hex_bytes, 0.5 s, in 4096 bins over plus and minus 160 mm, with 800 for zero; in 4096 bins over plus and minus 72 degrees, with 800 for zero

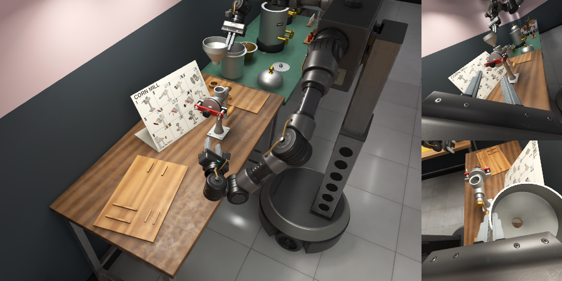R 81 793 1472, -31 71 -63, -90 0 44, 5. L 4 890 904, -3 0 100, 73 68 2, 42. Base. Camera 1155, 0 69 72, 100 1 0

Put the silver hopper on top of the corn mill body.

C47546A908238097E8FD78008008008008008009E5800800800
